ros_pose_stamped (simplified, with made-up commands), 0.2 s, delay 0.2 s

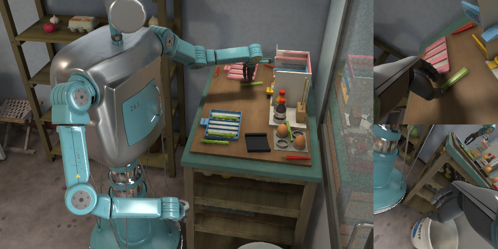R 351 -117 683, 0 0 -100, -10 100 0, 19, tips 15 30 124, 24 64 125, 6 64 126. L 251 749 840, 0 0 -100, 65 -76 0, 28, tips 15 -25 124, 24 -69 125, 6 -69 126. Base. Camera 872 -911 1836, -42 69 -59, 87 50 -3
right_pose: {position: {x: 0.3508, y: -0.1173, z: 0.6833}, orientation: {x: -0.048, y: 0.999, z: 0.001, w: 0.002}}
right_gripper: {position: 0.0191}
right_thumb: {thumb_x: 0.0146, thumb_y: 0.0299, thumb_z: 0.1242}
right_index: {index_x: 0.0240, index_y: 0.0639, index_z: 0.1255}
right_middle: {middle_x: 0.0062, middle_y: 0.0642, middle_z: 0.1256}
left_pose: {position: {x: 0.2511, y: 0.7490, z: 0.8398}, orientation: {x: 0.938, y: 0.346, z: 0.001, w: 0.001}}
left_gripper: {position: 0.0284}
left_thumb: {thumb_x: 0.0151, thumb_y: -0.0253, thumb_z: 0.1241}
left_index: {index_x: 0.0238, index_y: -0.0688, index_z: 0.1250}
left_middle: {middle_x: 0.0064, middle_y: -0.0687, middle_z: 0.1259}
base: {forward: 0.0000, left: 0.0000, turn_left: 0.000}

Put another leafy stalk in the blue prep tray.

right_pose: {position: {x: 0.3504, y: -0.1172, z: 0.6834}, orientation: {x: -0.048, y: 0.999, z: 0.002, w: 0.002}}
right_gripper: {position: 0.0193}
right_thumb: {thumb_x: 0.0147, thumb_y: 0.0295, thumb_z: 0.1244}
right_index: {index_x: 0.0240, index_y: 0.0637, index_z: 0.1254}
right_middle: {middle_x: 0.0061, middle_y: 0.0642, middle_z: 0.1256}
left_pose: {position: {x: 0.2516, y: 0.7495, z: 0.8326}, orientation: {x: 0.938, y: 0.347, z: 0.001, w: 0.000}}
left_gripper: {position: 0.0288}
left_thumb: {thumb_x: 0.0152, thumb_y: -0.0248, thumb_z: 0.1242}
left_index: {index_x: 0.0238, index_y: -0.0693, index_z: 0.1251}
left_middle: {middle_x: 0.0065, middle_y: -0.0685, middle_z: 0.1253}
base: {forward: -0.0001, left: 0.0001, turn_left: 0.000}
